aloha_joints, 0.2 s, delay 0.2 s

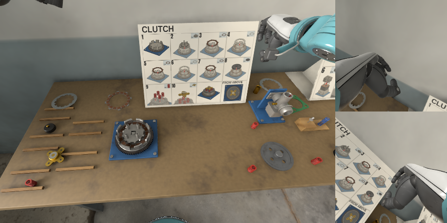R joints 71 65 -50 125 33 -72 59, 576 -305 1052, 45 -5 -89, 89 -6 46, 18, tips 17 23 106, 17 70 108, 6 43 74. L joints 73 40 -27 110 39 -88 98, 632 233 1164, 55 -60 -58, -73 -68 1, 16, tips 17 -25 106, 17 -68 108, 6 -44 74. Torso joints 254. Base. Camera 164 -5 1301, 61 -4 -79, -7 -100 0
[1.271, 0.695, -0.478, 1.913, 0.677, -1.533, 1.713, 0.16, 0.017, -0.025, 0.106, 0.017, -0.068, 0.108, 0.006, -0.044, 0.074, 1.239, 1.141, -0.881, 2.178, 0.572, -1.264, 1.028, 0.19, 0.017, 0.023, 0.106, 0.017, 0.070, 0.108, 0.006, 0.043, 0.074, 0.254, 0.000, 0.000, 0.000]

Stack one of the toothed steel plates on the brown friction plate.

[1.334, 0.606, -0.621, 1.492, 0.548, -1.607, 1.622, 0.17, 0.017, -0.025, 0.106, 0.017, -0.069, 0.108, 0.006, -0.044, 0.074, 1.238, 1.141, -0.881, 2.178, 0.572, -1.263, 1.028, 0.19, 0.017, 0.023, 0.106, 0.016, 0.070, 0.108, 0.006, 0.043, 0.074, 0.254, 0.000, 0.000, 0.000]
